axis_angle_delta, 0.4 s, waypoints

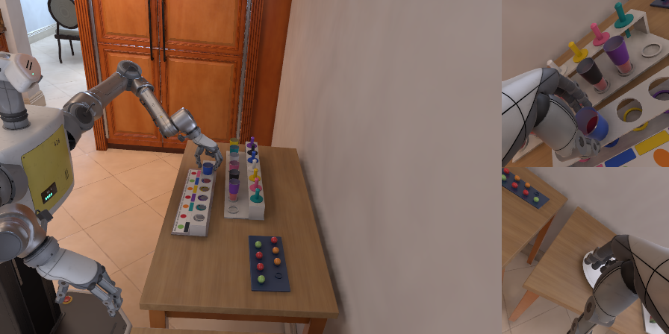R 407 -387 226, 0 0 -100, 100 0 0, 104, tips 9 -10 133, 25 112 135, 7 113 135, -11 113 131. L 537 433 93, 0 0 -100, -100 -7 0, 49, tips 13 -18 134, 26 -83 136, 7 -83 135, -11 -45 62. Base. Camera 728 -884 908, 0 86 -52, 99 6 10

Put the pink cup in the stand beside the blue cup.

right position: 0.0 0.0 0.0; rotation: 0.12 -0.99 0.06 0.1
left position: 1.6 0.6 4.3; rotation: 0.36 -0.91 -0.18 0.1; gripper: 6.4; thumb: -0.2 0.8 0.0; index: 0.0 -0.8 0.0; middle: 0.0 -0.8 0.0; ring: 0.0 0.2 0.8
base: 0.0 -0.1 -0.1
